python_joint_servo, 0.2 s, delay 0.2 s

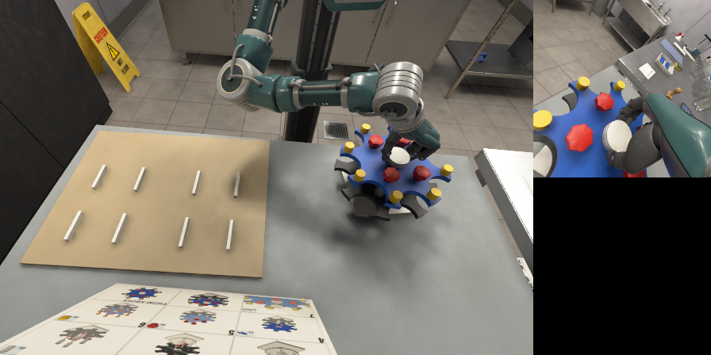R joints 43 26 -49 103 72 -80 -34, 463 38 153, 0 0 -100, 0 100 0, 45, tips 15 15 124, 24 75 125, 6 76 125, -10 42 57, -22 42 51. Torso joints 824. Base. Camera 808 -357 611, -58 13 -81, 17 98 4
arm.servo_j([0.759, 0.457, -0.851, 1.799, 1.260, -1.394, -0.590])
arm.gripper.move(0.045)
arm.move_thumb(0.015, 0.015, 0.124)
arm.move_index(0.024, 0.075, 0.125)
arm.move_middle(0.006, 0.076, 0.125)
arm.move_ring(-0.010, 0.042, 0.057)
arm.move_little(-0.022, 0.042, 0.051)
torso.move(0.824)
base.move(0.000, 0.000, 0.000)

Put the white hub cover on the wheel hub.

arm.servo_j([0.750, 0.455, -0.856, 1.786, 1.254, -1.383, -0.603])
arm.gripper.move(0.030)
arm.move_thumb(0.016, 0.032, 0.121)
arm.move_index(0.024, 0.067, 0.124)
arm.move_middle(0.006, 0.067, 0.123)
arm.move_ring(-0.010, 0.043, 0.056)
arm.move_little(-0.021, 0.042, 0.051)
